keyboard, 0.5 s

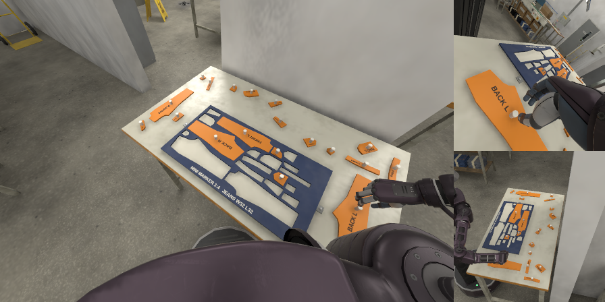R 413 483 121, 0 100 0, -95 0 31, 23, tips 13 22 104, 20 57 105, 6 57 105, -9 34 55, -18 33 50. Base. Camera 1347, 0 85 53, 100 0 0

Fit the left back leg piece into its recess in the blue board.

> d2 f7 s2
